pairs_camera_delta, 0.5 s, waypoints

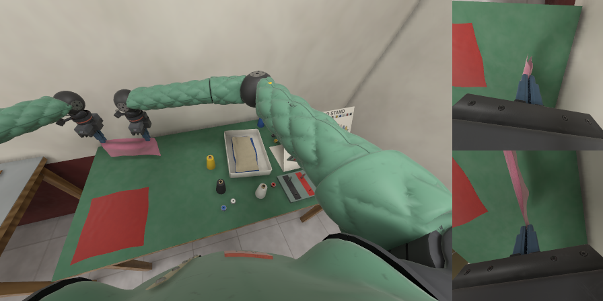R -391 -62 761, -1 63 77, -7 -77 63, 2. L -606 -52 752, -1 63 77, -6 -77 63, 2. Base. Head -8 50. Camera 746, 1 -64 -77

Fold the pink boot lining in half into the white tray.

R: position x=+98 y=-18 z=-36 rotation rx=-0.4 ry=+8.1 rz=+9.4 grip=+2 | L: position x=+98 y=-53 z=-7 rotation rx=-0.2 ry=+7.5 rz=+9.1 grip=+2
